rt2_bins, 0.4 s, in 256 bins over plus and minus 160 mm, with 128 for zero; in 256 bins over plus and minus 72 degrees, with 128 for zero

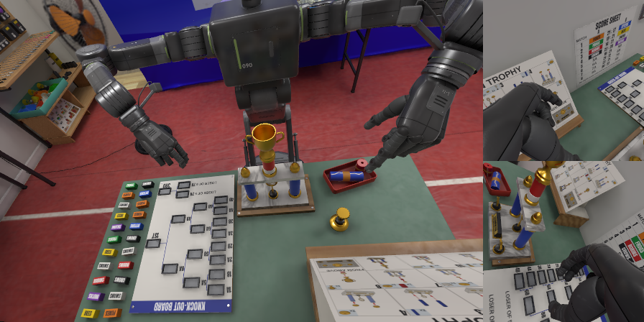R 422 -269 1132, 0 1 -100, 64 77 1, 38, tips 15 20 124, 23 73 125, 6 73 125, -10 40 66, -21 39 59. L 550 206 1267, -13 -46 -88, -96 26 1, 62, tips 15 6 125, 15 -99 125, 6 -44 74, -10 -40 66, -22 -39 59. Base. Camera 831 22 1641, -59 -15 -80, 0 98 -18

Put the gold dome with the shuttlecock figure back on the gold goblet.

0 128 128 128 128 128 128 155 128 128 128 128 128 128 128 128 128 128 128 128 128 128 128 135 142 79 126 128 129 90 128 128 128 128 128 128 128 128 128 128 128 128 128 128 128 128 128 128
